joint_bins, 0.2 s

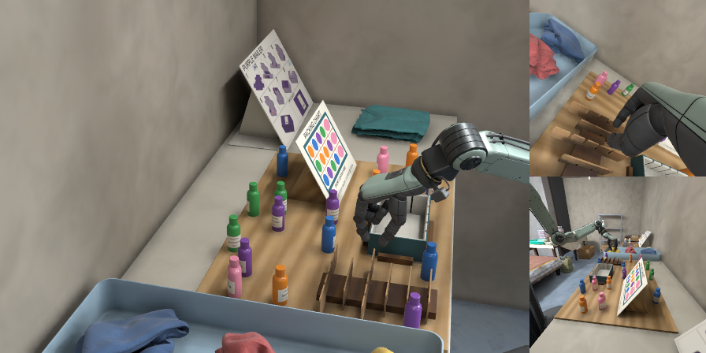R joints -5 14 99 -32 -84 47, 656 -49 166, 7 -6 -100, 69 -72 9, 5, tips 20 39 148, 21 73 150, 8 53 90, -13 49 80. Torso joints 739. Base. Camera 1314 937 908, -35 -82 -46, -92 39 0

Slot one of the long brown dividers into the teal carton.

128 128 128 128 128 128 11 128 128 128 128 128 128 128 128 128 128 128 128 113 128 128 128
